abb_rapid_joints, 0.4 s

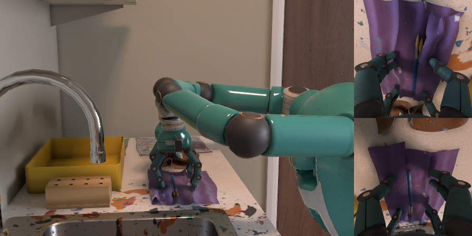R joints 112 46 -65 88 98 -102 -112, 513 -65 29, -9 0 -100, -100 -1 9, 70, tips 0 -44 146, 12 43 146, -12 43 147. L joints 113 43 -66 86 -83 101 69, 516 45 27, -8 0 -100, 100 0 -8, 70, tips 0 44 145, 12 -43 146, -12 -43 146. Torso joints 392. Base. Camera 637 1159 412, -11 -98 -18, -99 11 -1
T_ROB_R: MoveAbsJ [112.1,46.1,-64.7,88.1,98.3,-101.6,-112.5], vmax, fine, tool0;
T_ROB_R: g_MoveTo 69.8;
T_ROB_R: Set_thumb [0.0,-43.9,145.5];
T_ROB_R: Set_index [11.5,43.0,146.5];
T_ROB_R: Set_middle [-11.5,43.0,146.5];
T_ROB_L: MoveAbsJ [113.3,43.0,-65.7,86.1,-82.5,101.0,69.1], vmax, fine, tool0;
T_ROB_L: g_MoveTo 69.6;
T_ROB_L: Set_thumb [0.0,44.0,145.0];
T_ROB_L: Set_index [11.5,-42.9,146.2];
T_ROB_L: Set_middle [-11.5,-42.5,146.3];
Set_torso [391.9];
Set_base [0.0,0.0,0.0];

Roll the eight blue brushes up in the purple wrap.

T_ROB_R: MoveAbsJ [112.0,46.3,-64.5,89.0,98.6,-101.7,-111.8], vmax, fine, tool0;
T_ROB_R: g_MoveTo 70.0;
T_ROB_R: Set_thumb [0.0,-44.0,145.6];
T_ROB_R: Set_index [11.5,43.4,146.5];
T_ROB_R: Set_middle [-11.5,43.4,146.5];
T_ROB_L: MoveAbsJ [113.2,43.2,-65.5,87.0,-82.3,101.0,69.8], vmax, fine, tool0;
T_ROB_L: g_MoveTo 69.8;
T_ROB_L: Set_thumb [0.0,43.8,145.0];
T_ROB_L: Set_index [11.5,-43.2,146.2];
T_ROB_L: Set_middle [-11.5,-43.4,146.2];
Set_base [-0.1,0.2,0.0];
